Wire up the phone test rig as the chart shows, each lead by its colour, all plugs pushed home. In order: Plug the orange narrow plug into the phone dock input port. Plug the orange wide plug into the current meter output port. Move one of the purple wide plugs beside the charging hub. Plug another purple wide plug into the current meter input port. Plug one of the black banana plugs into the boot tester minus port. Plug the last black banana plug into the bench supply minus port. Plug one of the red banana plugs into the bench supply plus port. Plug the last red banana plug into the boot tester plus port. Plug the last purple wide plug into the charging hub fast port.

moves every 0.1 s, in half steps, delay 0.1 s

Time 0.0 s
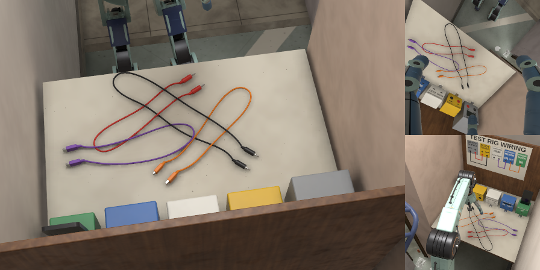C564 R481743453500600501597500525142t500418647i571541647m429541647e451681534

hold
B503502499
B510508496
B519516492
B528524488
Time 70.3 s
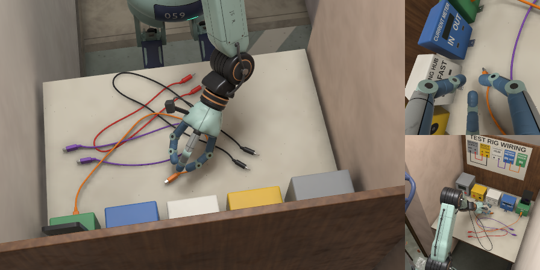C564 R483820387458561433515578561024t500480646i517510646m483510646e493707471

R513520496492512475500
R504512497496506487500
hold
hold
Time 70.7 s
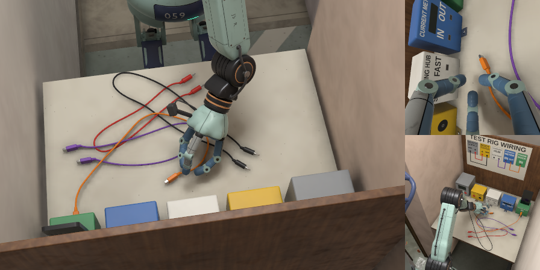C564 R486823387462564433532577555024t500480646i517510646m483510646e494708470

hold
R489504498
R479508498
R477510498502498500500
R477508498
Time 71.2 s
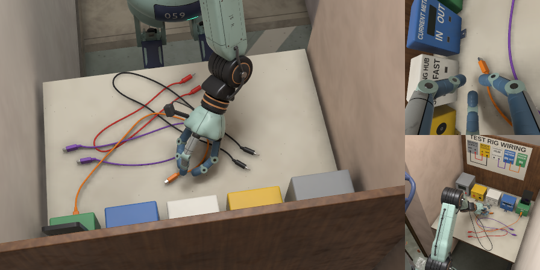C564 R484824386462564433532577556024t500480646i517510646m483510646e493708469

R475508498500498502500
R478510500
R488516500
R496522501
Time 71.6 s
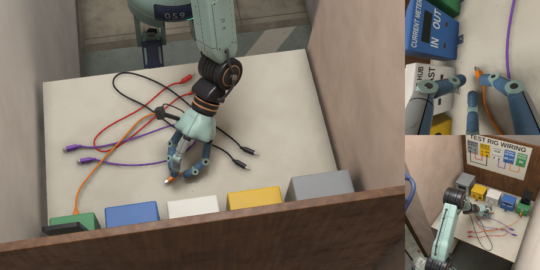C564 R479826386463564433531577557024t500480646i517510646m483510646e490709468

R500522500
R500518500
hold
R500504500m499501501
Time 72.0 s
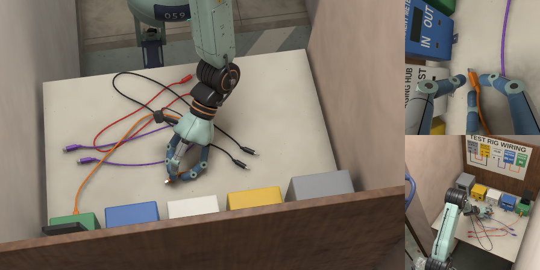C564 R478830386463564433531577556023t500480646i517509646m483509646e491712465

Ri500502501
hold
Rt500504500i496500501m503500501
R500504498m504499501
Rt500504500i496499500
R500504498t500504500i495499500m505499500
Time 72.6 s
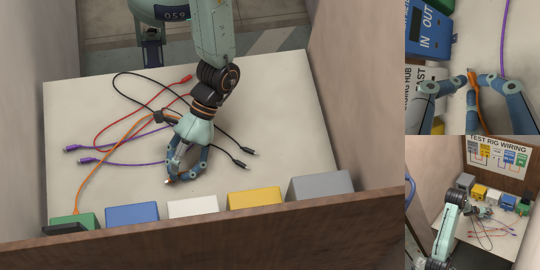C564 R478830386463564433531577557017t500483646i515507647m485507646e491712465

R500506500t500504500i495499500m505499500
Rt500504500m505499500
Rt500501500i499501500m501501500
Rt500504498i494499497m506499497
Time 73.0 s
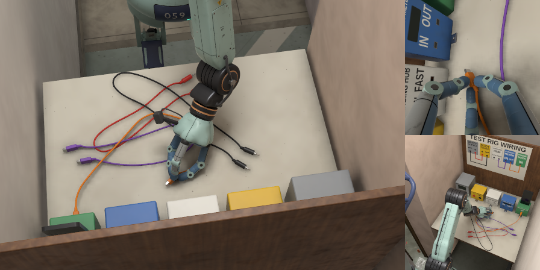C564 R478831386463564433531577556007t500487646i511504646m490504646e491713465

Rt500507497i491497496m509497496
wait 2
R502496500
R502488500
R500480500
R500472500
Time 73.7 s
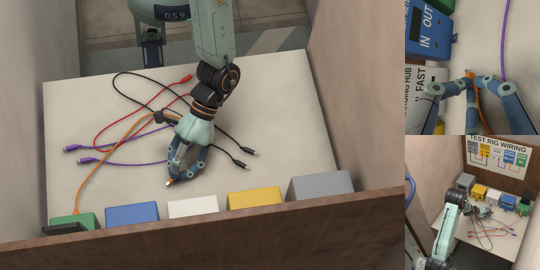C564 R479829386463564433531577557006t500489646i511505647m490504647e491711466

R500464500
R500462500
R500476500
hold
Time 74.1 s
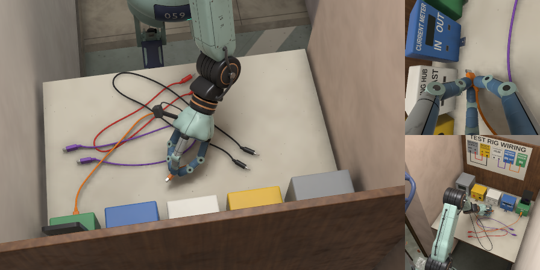C564 R478822386463564433531577557006t500490646i511505647m490504647e490706470

hold
hold
R496492499504494511500
R491484497508488523500
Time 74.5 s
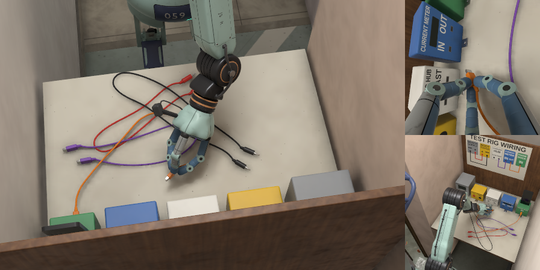C564 R478821386462564433527577558006t500490646i511505647m490504647e490706470

R485482497510484535500
R477486496512480543500
R470490493514478546500
R466492492514478546500
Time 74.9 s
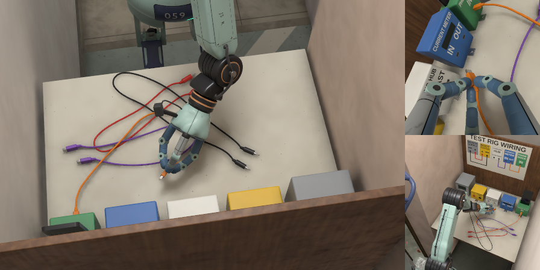C564 R473818385454558432496575566006t500490646i511505647m490504647e490707470

R466494492514476546500
R466496490514476544500
R464500490514478546500
R463502488512478547500
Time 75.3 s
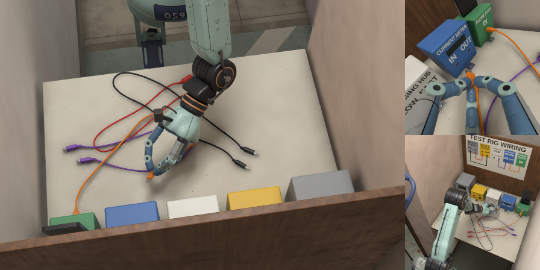C564 R465817383448548429460559570006t500490646i511505647m490505647e488710466

R465504488512478545500
R463506488514478544500
R463508486514476544500
R465510484512476545500
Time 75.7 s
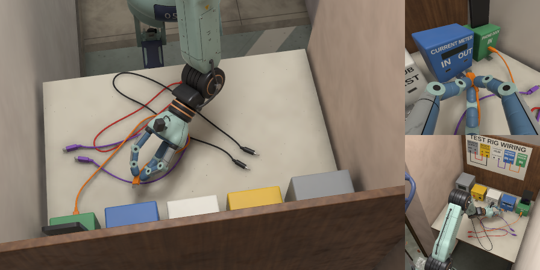C564 R459817380446538425435538566006t500490646i511505647m490505647e486713463

R466512482512478547500
R470516479514478546500
R471522477514476546500
R475524474512478543500
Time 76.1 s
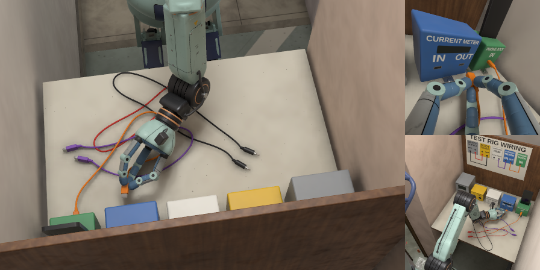C564 R451821375449527418415501553006t500490646i511505647m490504647e481722456

R486522476510484533500
R494520479506488523500
R498512488502492512500
R499504496501498504500
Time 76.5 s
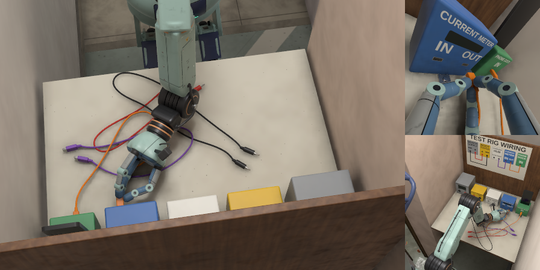C564 R449825370452522415412482544006t500490646i511505647m490504647e479729452

hold
hold
R503500493500500498500
R504500487499500496500
